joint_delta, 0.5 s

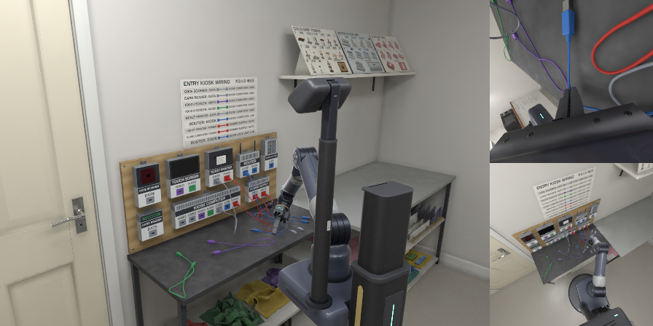R joints 18 63 67 27 88 -67, 495 -36 28, -38 60 -70, 46 -53 -71, 2. Torso joints 442. Base. Camera -828 842 820, 85 -46 -27, -48 -88 0

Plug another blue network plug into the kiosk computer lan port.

R496545435494591504498 B500500500
